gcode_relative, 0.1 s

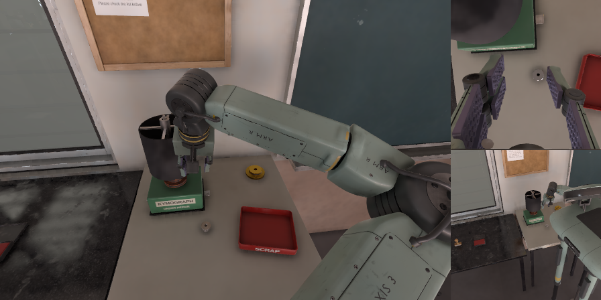R 672 -79 248, 37 -1 -93, -24 -97 -8, 46. Base. Camera 239 -26 614, 77 -24 -59, -30 -95 0

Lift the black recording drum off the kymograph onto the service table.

G91 G1 X5.0 Y1.8 Z21.4 A-0.6 B-2.6 C2.9 S46.3
